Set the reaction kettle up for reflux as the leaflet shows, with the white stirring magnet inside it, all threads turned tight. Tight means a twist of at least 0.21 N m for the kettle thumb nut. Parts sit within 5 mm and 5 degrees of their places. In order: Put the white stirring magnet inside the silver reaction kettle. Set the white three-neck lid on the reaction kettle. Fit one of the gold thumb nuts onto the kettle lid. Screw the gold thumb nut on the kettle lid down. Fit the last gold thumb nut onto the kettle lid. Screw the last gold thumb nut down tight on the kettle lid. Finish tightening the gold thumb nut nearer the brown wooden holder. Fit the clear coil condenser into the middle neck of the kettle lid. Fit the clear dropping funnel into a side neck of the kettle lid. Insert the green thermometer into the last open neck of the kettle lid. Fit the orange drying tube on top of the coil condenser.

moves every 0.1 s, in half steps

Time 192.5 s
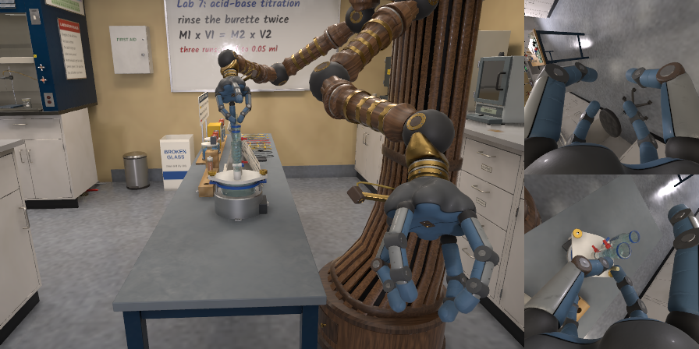C516 R477546591514574435402500479001t500490679i616500677m500511678r384500677e522508725 L555574359477567429438546564070t500545679i545500679m500455679r455500679e547509508

R503546503
R501534501
R500524503
R503518503
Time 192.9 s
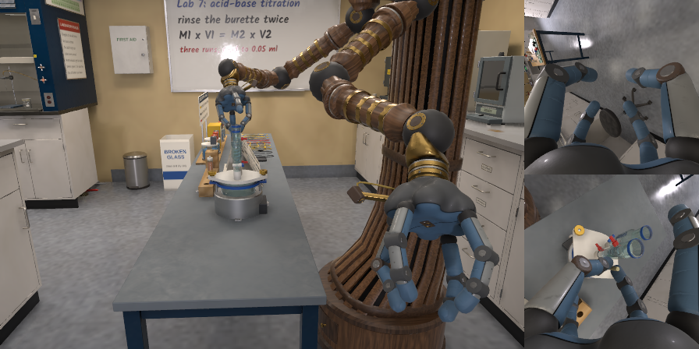C516 R477554591514574435402500479001t500490679i616500677m500511678r384500677e525513724 L555574359477567429438546564070t500545679i545500679m500455679r455500679e547509508

R503508503
hold
hold
hold
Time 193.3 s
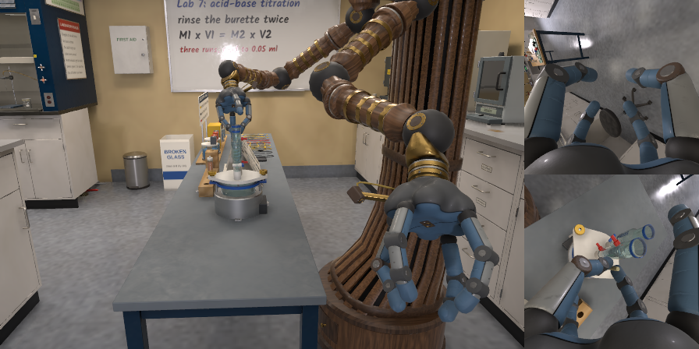C516 R477555591514575435402500479001t500490679i616500677m500511678r384500677e525513724 L555574359477567429438546564070t500545679i545500679m500455679r455500679e547509508

hold
R503504503
R503508503
R503510503
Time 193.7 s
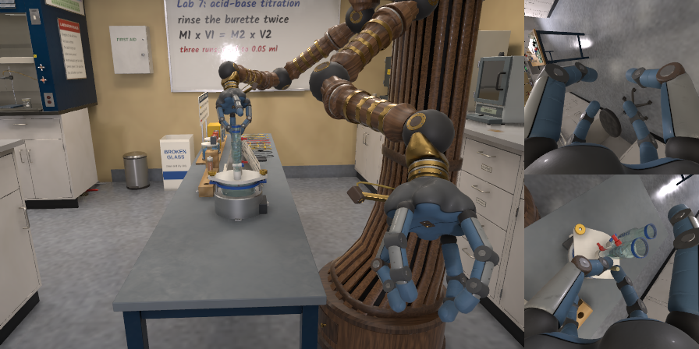C516 R477556591514575435402500479001t500490679i616500677m500511678r384500677e525514723 L555574359477567429438546564070t500545679i545500679m500455679r455500679e547509508

R501510501
R501510501
R503508503
R503508503
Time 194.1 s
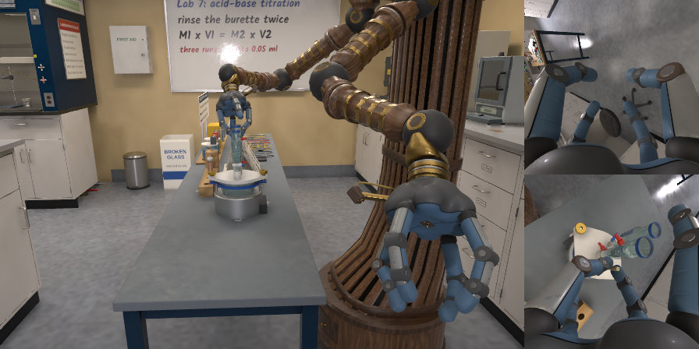C516 R477559591514575435402500479001t500490679i616500677m500511678r384500677e526515723 L555574359477567429438546564070t500545679i545500679m500455679r455500679e547509508

R501510504
R500510503
R501506501
hold
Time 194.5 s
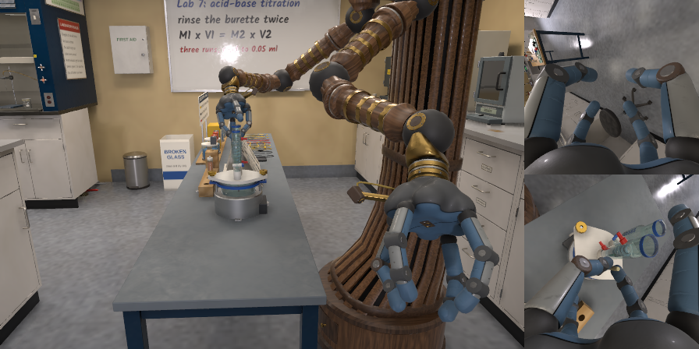C516 R477561591514574435402500479001t500490679i616500677m500511678r384500677e527516723 L555574359477567429438546564070t500545679i545500679m500455679r455500679e547509508

R503500503
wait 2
Rt500505497m500493496
Rt500501500m500499500
Rt500499500m500501500
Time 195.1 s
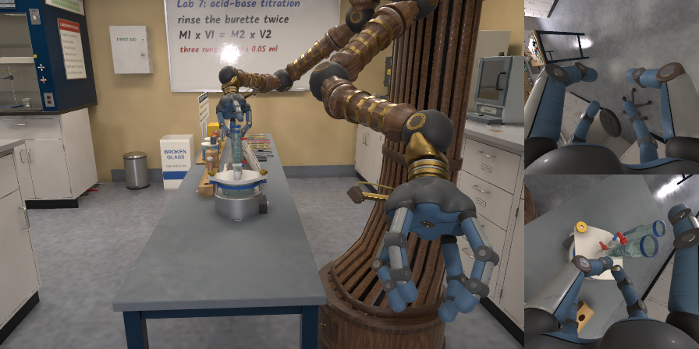C516 R477561591514575435402500479002t500490679i616500677m501511679r384500677e527516723 L555574359477567429438546564070t500545679i545500679m500455679r455500679e547509508

Rt500498500m500501500
Rt500498499m500502499
Rt500497500m500503500
Rt500492500i511500494m499507500r489500494
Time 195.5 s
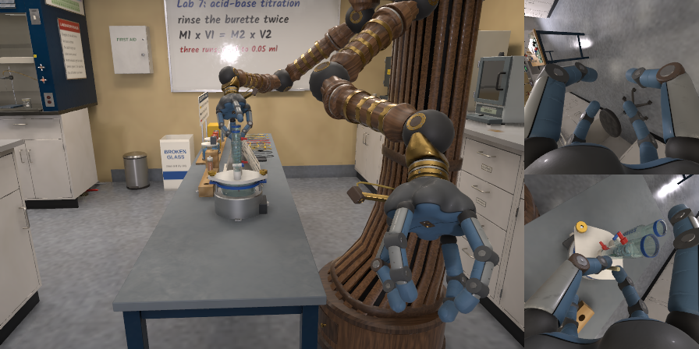C516 R477561591514575435402500479007t500487679i616500677m501514678r384500677e527516723 L555574359478567429438546564070t500545679i545500679m500455679r455500679e547509508

Rt500493500i517500490m499506500r483500491
Ri517500490r480500488
Ri516500489r484500489
Ri513500490r487500490
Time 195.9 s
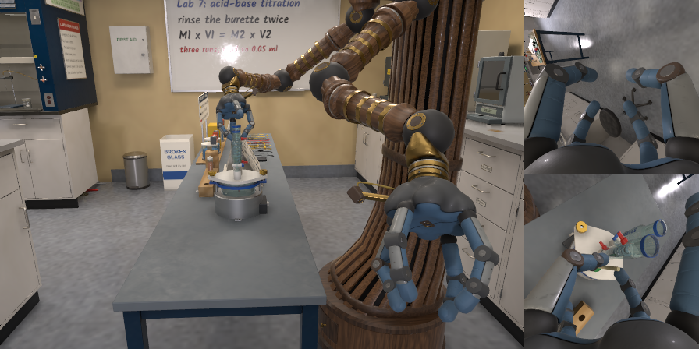C516 R477561591514575435402500479020t500480679i635500666m500520678r364500665e527516723 L555574359477567429438546564070t500545679i545500679m500455679r455500679e547509508

Ri510500492r491500493
R501496504i506500495
Rr498500498
R500492508
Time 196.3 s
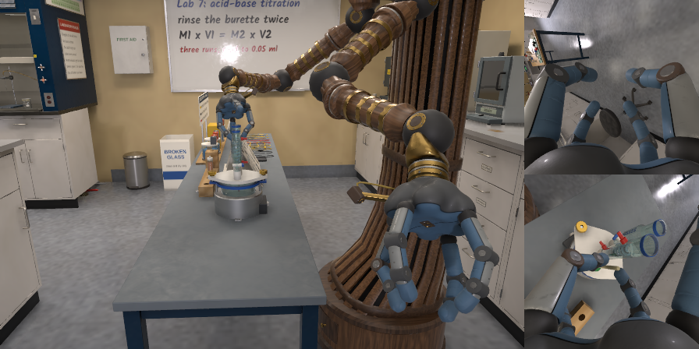C516 R477561591514575435402500479020t500480679i645500658m500520678r355500658e527516723 L555574359477567429438546564070t500545679i545500679m500455679r455500679e547509508

R498482518i501500499r499500499e493484507
R497468528r497500497
R497460534501500499500
R497458537
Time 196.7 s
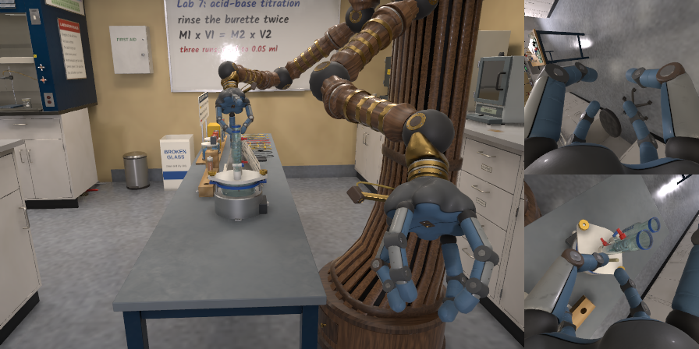C516 R476555596514575435402500479020t500480679i646500657m500520678r356500660e527513727 L555574359477567429438546564070t500545679i545500679m500455679r455500679e547509508

R496458535
R498470527
R500484514
hold
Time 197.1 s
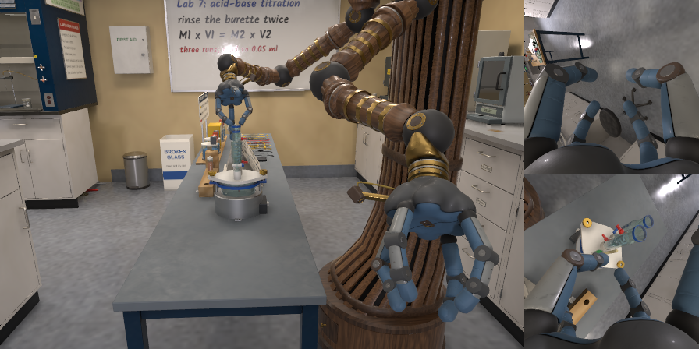C516 R475548602514575435402500479020t500480679i646500657m500520678r357500660e527510731 L555574359477567429438546564070t500545679i545500679m500455679r455500679e547509508

hold
hold
R503498503500502500500
Rt500497502i499500501m500503502r498500498
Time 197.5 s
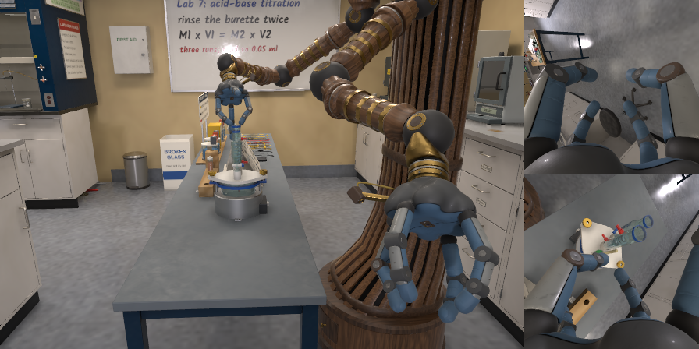C516 R475548601514575435402501480020t500480679i646500657m500520678r357500660e527510731 L555574359478567429438546564070t500545679i545500679m500455679r455500679e547509508

R501500501500500500500t500477507i491500507m500523507r505500504
R501500501t500445508i479500515m500555508r518500512
Rt500428501i470500518m500575501r525500515
Rt500444495i473500514m500566493r520500510
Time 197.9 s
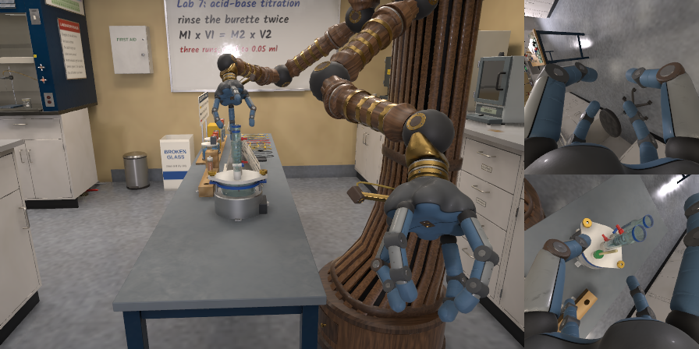C516 R475549601514575435402501480123t500427687i627500671m500570688r377500675e527510730 L555574359477567429438546564070t500545679i545500679m500455679r455500679e547509508

Rt500464491m500540491r510500503
Rr507500500
Rt500492497
hold
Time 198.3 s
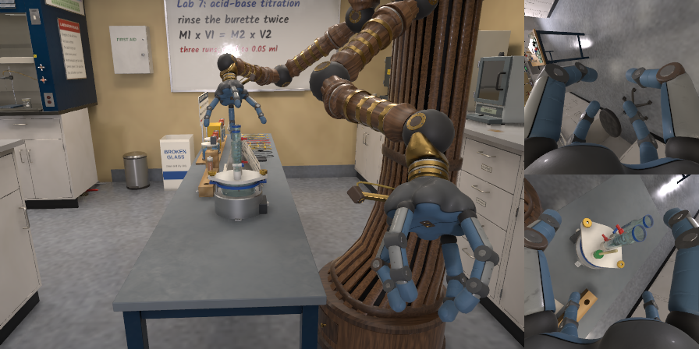C516 R475548601514575435402501480195t500391679i610500678m500609679r390500679e527510730 L555574359477567429438546564070t500545679i545500679m500455679r455500679e547509508

Rt500499500
hold
R496494510503504500500t500507500i495500500m500495500r505500500
R476484530510512499500t500513500i489500500m500490500r511500500e483470508
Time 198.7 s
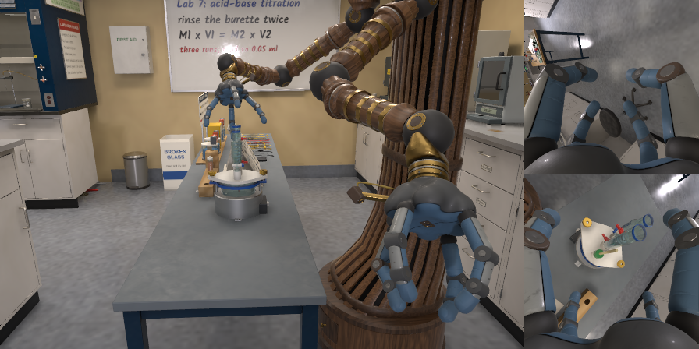C516 R474548602513576436402501481195t500392679i608500679m500608679r392500679e527510731 L555574359477567429438546564070t500545679i545500679m500455679r455500679e547509508

R456476549517518497500t500512500i488500500m500488500r512500500e474452514
R444470560521524496500t500508500i488500500m500489500r512500500e470446513
R440470565523526494500t500505500i488500500m500489500r512500500e470444510
R440474567523526494500t500504500i488500500m500489500r512500500e470442507
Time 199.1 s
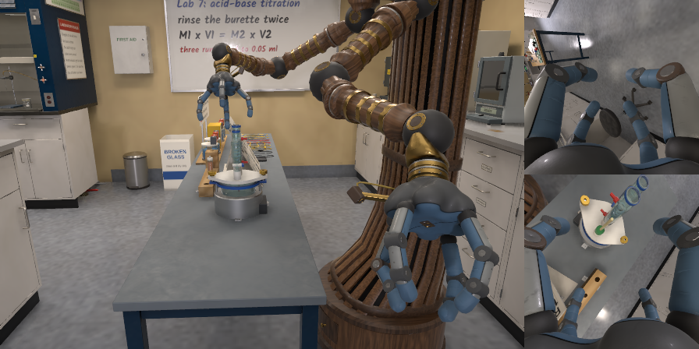C516 R462543614506584446400506498167t500406679i592500679m500593679r408500679e521499735 L555574359477567429438546564070t500545679i545500679m500455679r455500679e547509508

R442482566524526496500t500505500i488500500m500489500r512500500e475446503
R444490569523526497500t500507500i488500500m500489500r512500500e477452500
R444502572523526497500t500508500i488500500m500489500r512500500e480458500
R444516577524526496500t500509500i488500500m500488500r512500500e483466497
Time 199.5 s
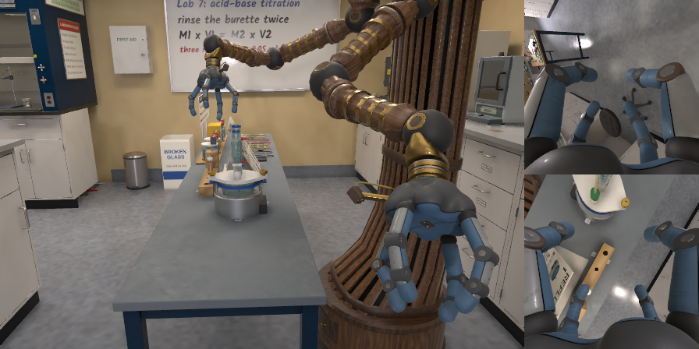C516 R451541628500591459402508517148t500413679i579500679m500580679r422500679e517489736 L555574359477567429438546564070t500545679i545500679m500455679r455500679e547509508

R447526577524526496500t500509500i488500500m500488500r512500500e486476491
R451536576523526497500t500509500i488500500m500488500r512500500e487480490
R454546576521524496500t500509500i488500500m500488500r512500500e489484489
R457550576521524496500t500509500i488500500m500488500r512500500e489492483
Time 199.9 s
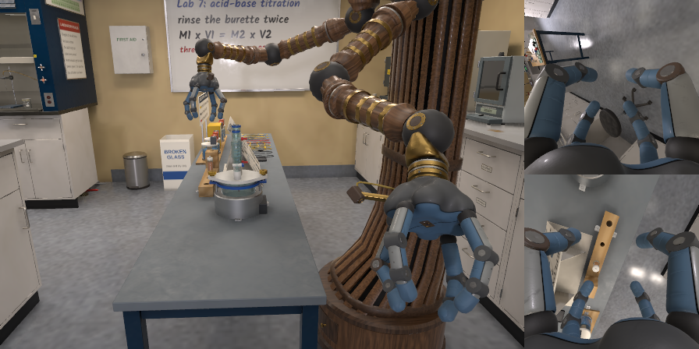C516 R437550647498597477408507539119t500426679i563500679m500564679r438500679e515484736 L555574359478567429438546564070t500545679i545500679m500455679r455500679e547509508

R461554575521524499500t500511500i488500500m500488500r512500500e487494482
R474564568520522497500t500512500i488500500m500488500r512500500
R488574559517520497500t500512500i488500500m500487500r512500500
R507584547516516499500t500512500i488500500m500487500r512500500
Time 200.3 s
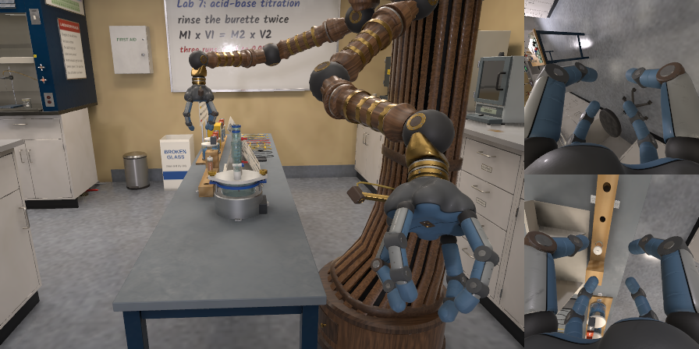C516 R431562661498600490415504553094t500438679i550500679m500551679r451500679e514486733 L555574359478567429438546564070t500545679i545500679m500455679r455500679e547509508

R521588536511512500500t500512500i488500500m500487500r512500500e510534493
R532590527508508500500t500513500i488500500m500487500r513500500e514536497
R532580521506506500500t500513500i490500500m500493500r506500500
R532564510t500513500i494500500m500494500r506500500
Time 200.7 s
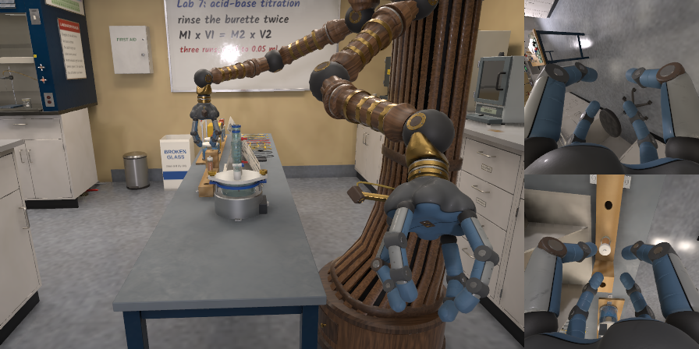C516 R436584669499600499421500561059t500457679i534500679m500535679r466500679e518494734 L555574359477567429438546564070t500545679i545500679m500455679r455500679e547509508

R527544504t500513500i496500500m500496500
R514520503501500501500t500502499i494500498m500493498r507500498
Rt500502500i499500500m500498500r501500500
Rt500503500
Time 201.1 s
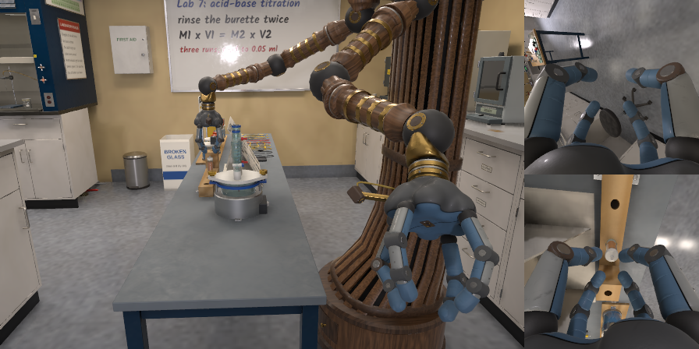C516 R439589669498600500421499561045t500465679i529500678m500529679r471500678e520497734 L555574359477567429438546564070t500545679i545500679m500455679r455500679e547509508

Rt500504500m500501500
R501510501t500503500i500500501r500501500
R501538501i499500500m500499500r501500500
R503556500t500504500i495500500m500495500r505500500e497520475
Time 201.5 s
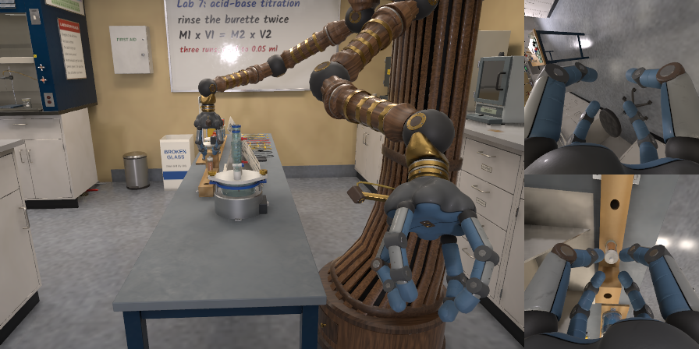C516 R439593669498600500421499561041t500470679i530500679m500530679r470500679e521499733 L556574359477567429438546564070t500545679i545500679m500455679r455500679e547509508

R501550501t500505500i494500500r506500500
R501532501t500505500i494500500m500495500r506500500
R504516501t500505500i494500500m500495500r506500500
Rt500505500i494500500m500495500r506500500
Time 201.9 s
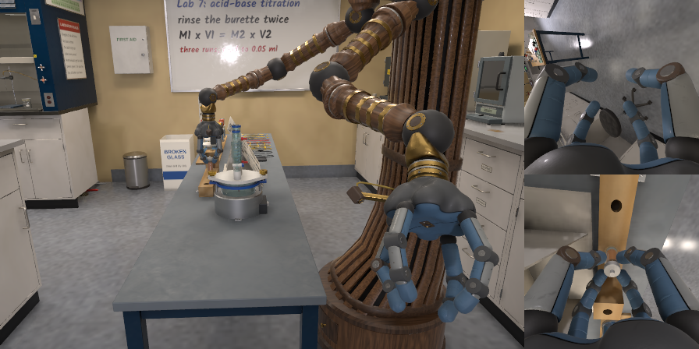C516 R439601669499600500421499561031t500475679i524500679m500525679r476500679e521502730 L555574359478567429438546564070t500545679i545500679m500455679r455500679e547509508

Rt500505500i494500500m500495500r506500500
Rt500505500i498500499m500497500r502500499
Rt500502499i494500497m500496498r505500497
Rt500506496i487500493m500489494r512500493
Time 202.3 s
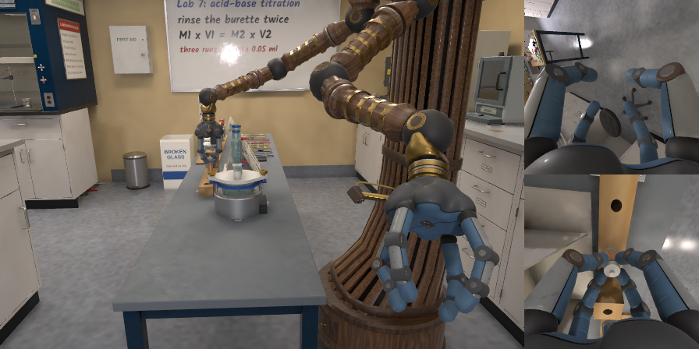C516 R439601669498600500421499561023t500479680i521500680m500522680r479500680e521502730 L555574359477567429438546564070t500545679i545500679m500455679r455500679e547509508

Rt500510493i481500490m500483490r518500490
Rt500512493i480500489m500482490r520500489
R501494501r519500490
R501484501
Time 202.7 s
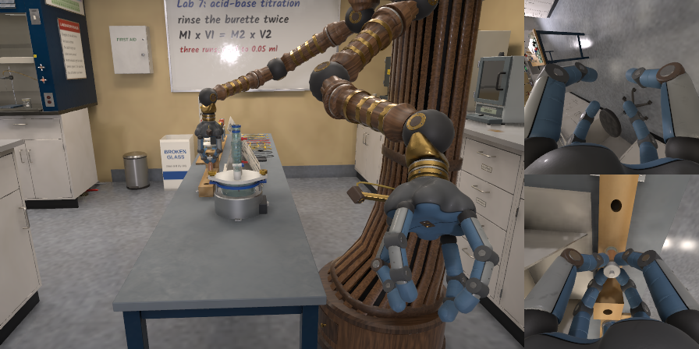C516 R439601669498600500421499561021t500480678i520500679m500521678r480500679e521502730 L555574359477567429438546564070t500545679i545500679m500455679r455500679e547509508

R501468501
R501450501
R501432499e487468510
R501416490e482460507
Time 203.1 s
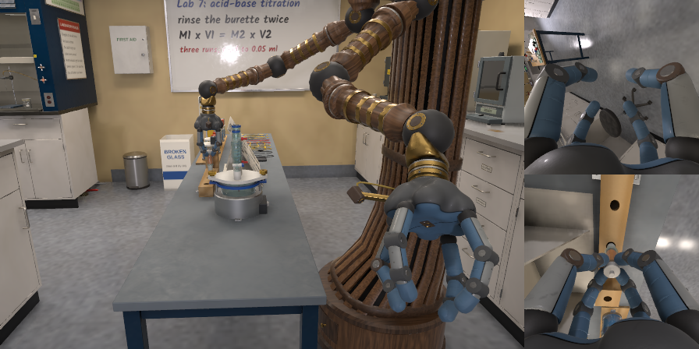C516 R439591668498600499421499561021t500480678i520500679m500521678r480500679e520498734 L555574359477567429438546564070t500545679i545500679m500455679r455500679e547509508

R499408479e477458497
R499408462e472460483
R498410446e468460470
R500416435e464462460
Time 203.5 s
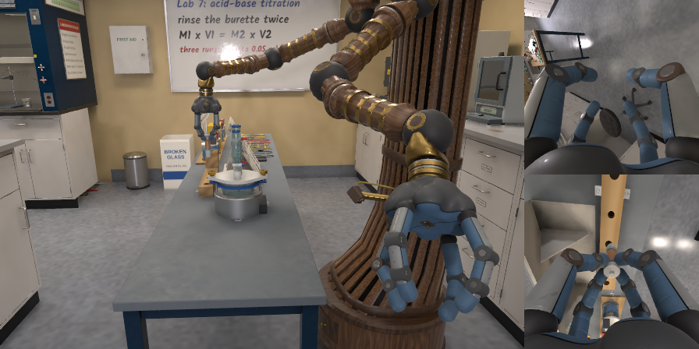C516 R438571660498600500421499561021t500480678i520500679m500521678r480500679e515489733 L555574359478567429438546564070t500545679i545500679m500455679r455500679e547509508

R508422428500500497500e466462457
R517428424
R527430422
R540438424
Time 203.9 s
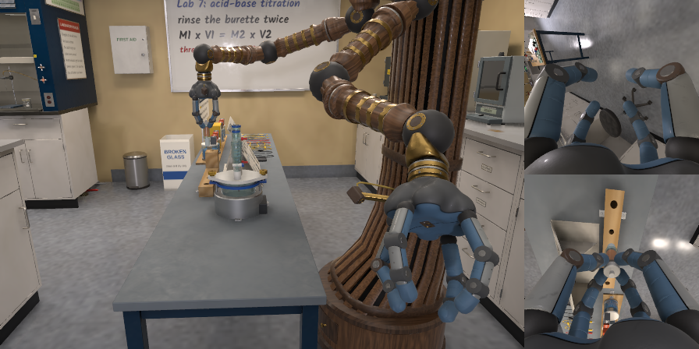C516 R440557645499600500421499561021t500480678i520500679m500521678r480500679e509482725 L555574359478567429438546564070t500545679i545500679m500455679r455500679e547509508

R547442423e479478459
R551446421e478476455
R551448421e479482450
R553450423e481484449
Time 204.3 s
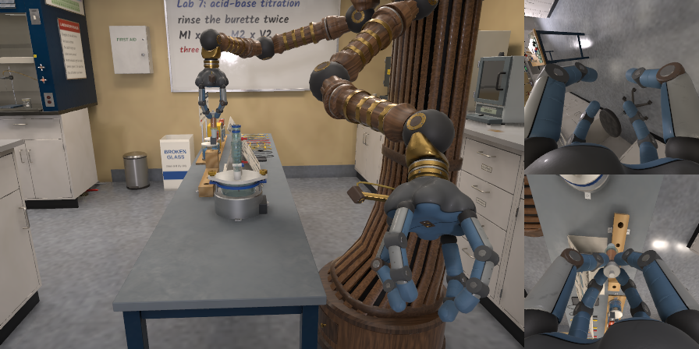C516 R452543625499600500421499561021t500480678i520500679m500521678r480500679e505477717 L556574359478567429438546564070t500545679i545500679m500455679r455500679e547509508

R554448421e479480442
R554448421e481478440
R553448423e482478436
R553448423500500497500e484478429
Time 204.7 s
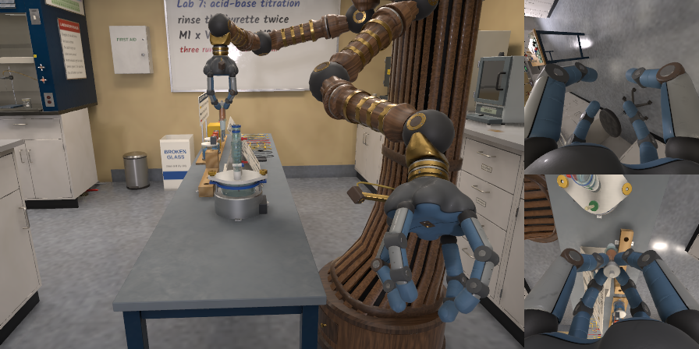C516 R463532607499600500421499561021t500480678i520500679m500521678r480500679e501472705 L555574359477567429438546564070t500545679i545500679m500455679r455500679e547509509

R550448420e485474425
R547448420
R543452424
R539462431
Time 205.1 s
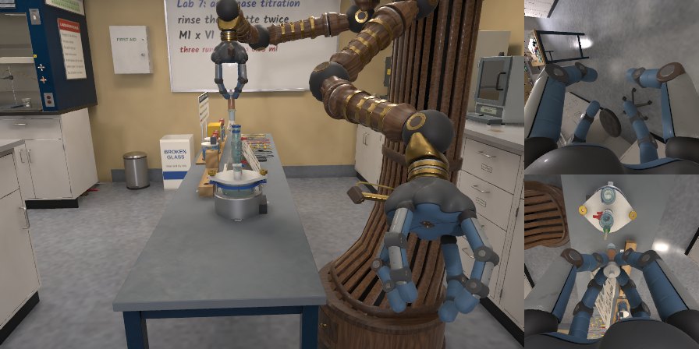C516 R473521589500600500421500561021t500480678i520500679m500520678r480500679e499467690 L555574359478567429438546564070t500545679i545500679m500455679r455500679e547509509

R529476441e498484438
R519494456e499488450
R510508473
R503516489
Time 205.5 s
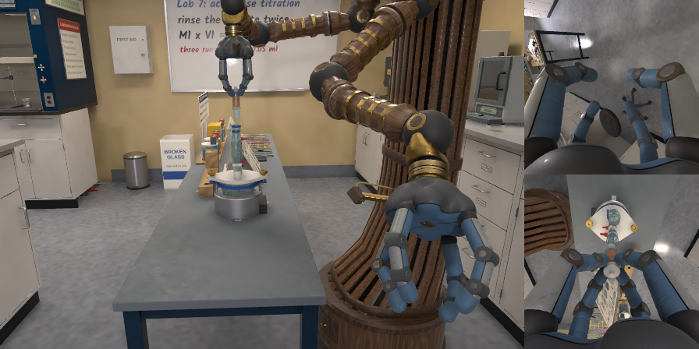C516 R478519579500600500421500561021t500480678i520500679m500520678r480500679e498465680 L556575359477567429438546564070t500545679i545500679m500455679r455500679e547509509

R500514497
hold
hold
hold
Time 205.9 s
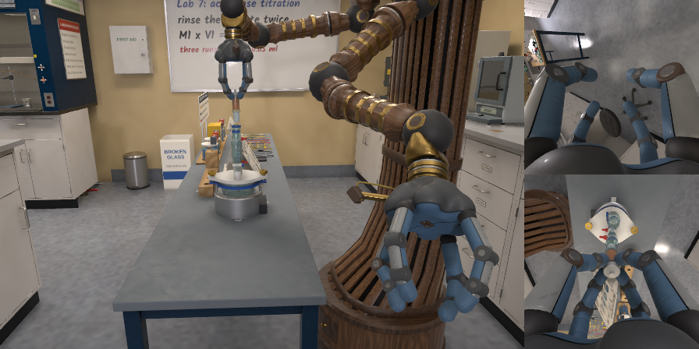C516 R477521578500600500421500561021t500480678i520500679m500520678r480500679e498466679 L555574359477567429438546564070t500545679i545500679m500455679r455500679e547509509

R501500501
R500504503
R500508503
R501510501
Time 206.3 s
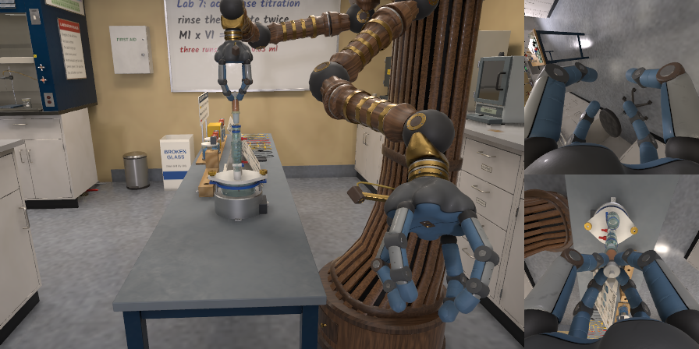C516 R477523578500600500421500561021t500480678i520500679m500520678r480500679e499467679 L555574359478567429438546564070t500545679i545500679m500455679r455500679e547509509

R501510501
R503508503
R503508503
R503508503
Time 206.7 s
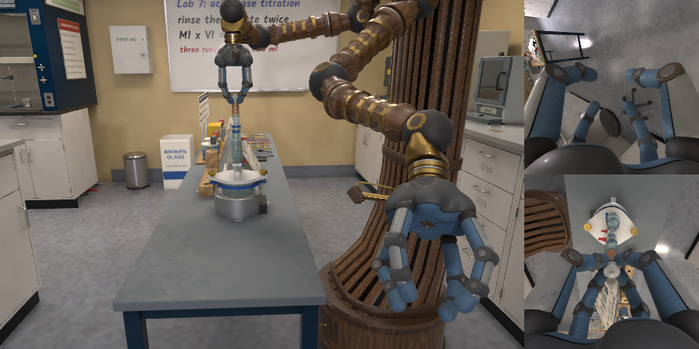C516 R477525578500600500421500561021t500480678i520500679m500520678r480500679e499468679 L555574359477567429438546564070t500545679i545500679m500455679r455500679e547509509

R503510503
R503510503
R503510503
R503508503
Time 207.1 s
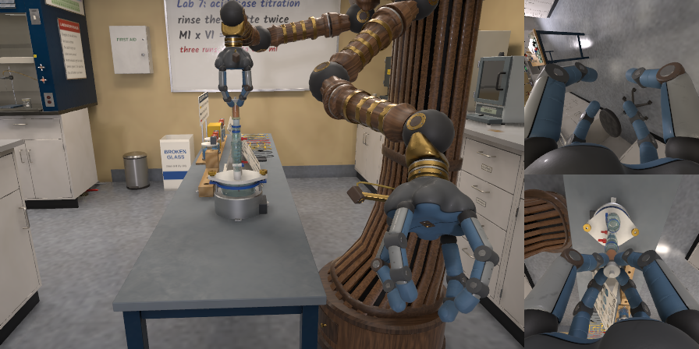C516 R477528577500600500421500561021t500480678i520500679m500520678r480500679e499470679 L555574359477567429438546564070t500545679i545500679m500455679r455500679e547509509

R503508503
R503508503
R503508503
R503510503
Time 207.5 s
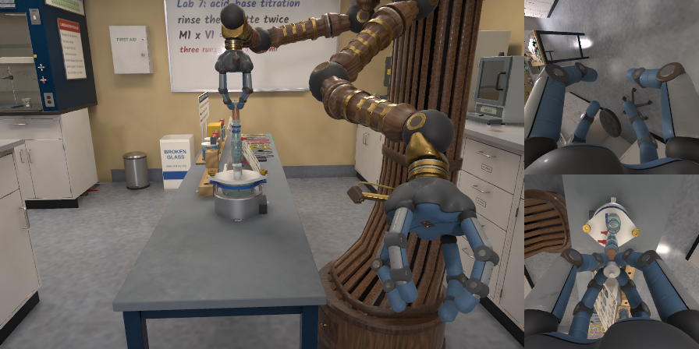C516 R477530577500600500421500561021t500480678i520500679m500520678r480500679e499471679 L555574359477567429438546564070t500545679i545500679m500455679r455500679e547509509

R503510503499500501500
R503510503
R503510503
R503506503
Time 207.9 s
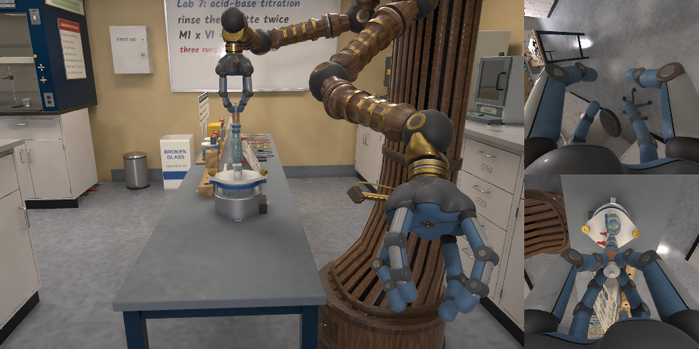C516 R477533578500600500421500561021t500480678i520500679m500520678r480500679e500473680 L555574359477567429438546564070t500545679i545500679m500455679r455500679e547509509

hold
R503498503
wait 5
Rt500506497i488501494m500489495r511500495
Rt500501499i498500499m500498499r502500499
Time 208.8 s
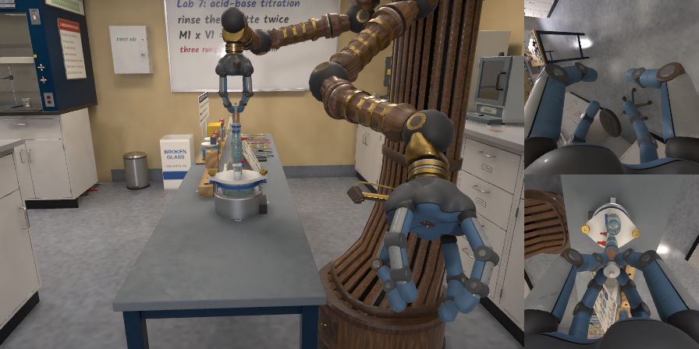C516 R477533578499600500421500561021t500480678i520500679m500520678r480500679e500473680 L555574359477567429438546564070t500545679i545500679m500455679r455500679e547509509

Rt500499500i501500500m500501500r499500500
R501498501t500499500i501500500m500501500r499500500
Rt500498500i502500500m500502500r498500500
Rt500498499i502500499m500502499r498500499
Rt500493499i509500499m500507499r492500499
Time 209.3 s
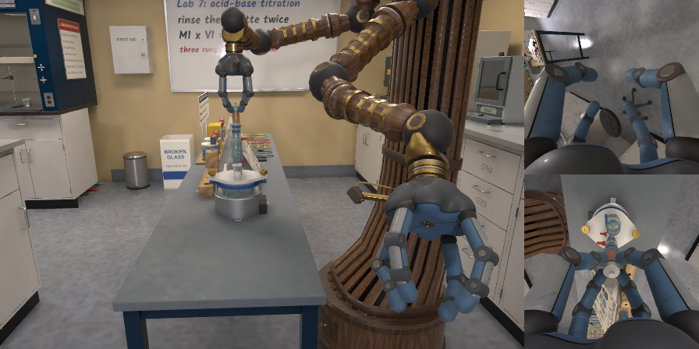C516 R477533577500600500421500561027t500476678i523500679m500523678r477500679e500473680 L555574359477567429438546564070t500545679i545500679m500455679r455500679e547509509

Rt500494500i508500500m500506500r493500500
Ri506500500m500505501
Rt500498501
hold
R503496503
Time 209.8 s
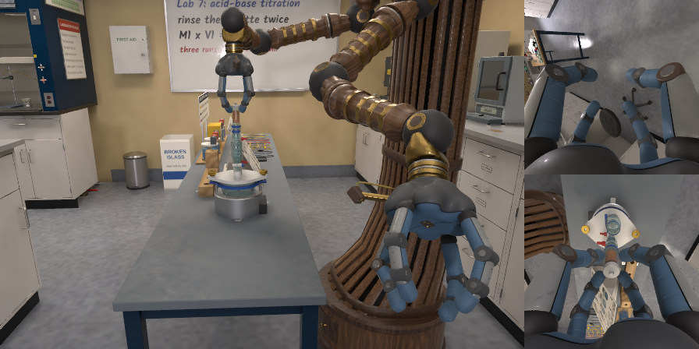C516 R477533577499600500421500561039t500471679i530500679m500529679r470500679e500473680 L555574359477567429438546564070t500545679i545500679m500455679r455500679e547509509

R503488503
R503466503
R503442506t500495500i504500500m500505500r495500500
R503422514499500504500t500490500i510500500m500511500r490500500
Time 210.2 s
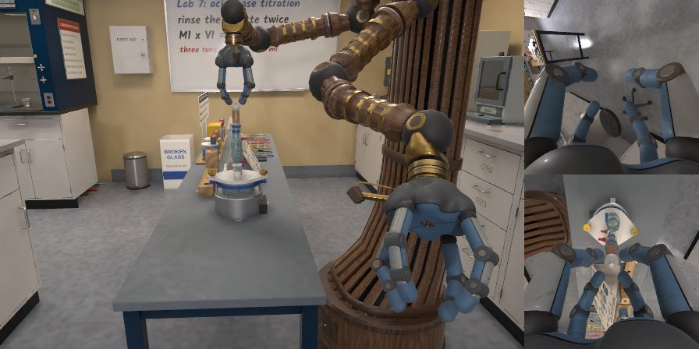C516 R477524578499600499421500561044t500467679i532500679m500532679r468500679e499470680 L555574359477567429438546564070t500545679i545500679m500455679r455500679e547509509

R503422528493500510500t500486500i514500500m500515500r486500500e493464532
R502446557486500520500e498486581
R502470579480500525500e506508612
R501484586477500528500
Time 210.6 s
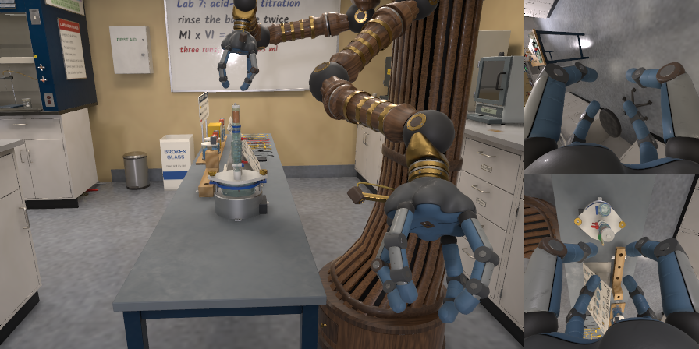C516 R477513590483598487421494562070t500455679i544500679m500545679r456500679e499467697 L555574359477567429438546564070t500545679i545500679m500455679r455500679e547509509

R502488585477500528500
R504490581477500528500e536534619
R502490579480500528500e544536616
R502490576481500527500e552540609
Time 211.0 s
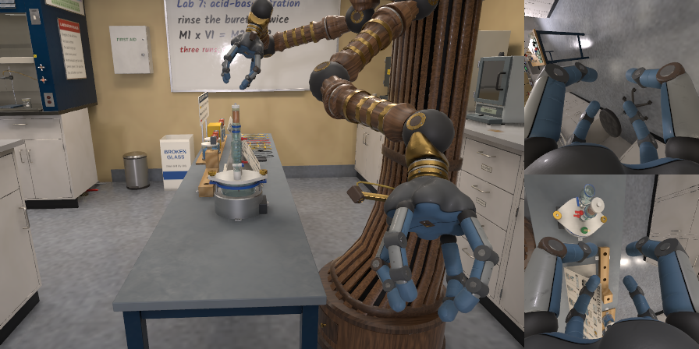C516 R476511607462588472424487563070t500455679i545500679m500545679r456500679e507474725 L555574359477567429438546564070t500545679i545500679m500455679r455500679e547509508

R502490571481500524500e556540597
R501492558484500518500e552536578
R501496541489500514500e539526551
R503498520
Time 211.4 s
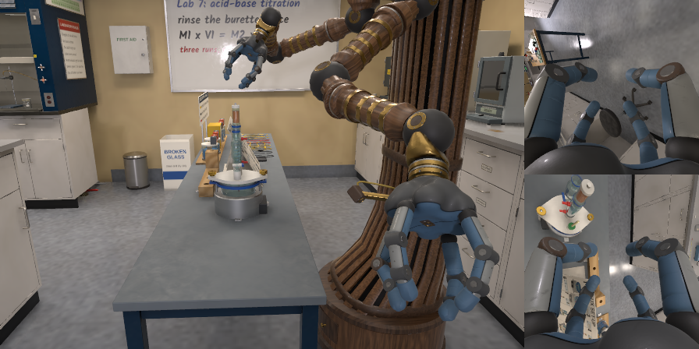C516 R476509618451579463425484565070t500455679i545500679m500545679r456500679e518482743 L556574359477567429438546564070t500545679i545500679m500455679r455500679e547509508

hold
hold
hold
hold
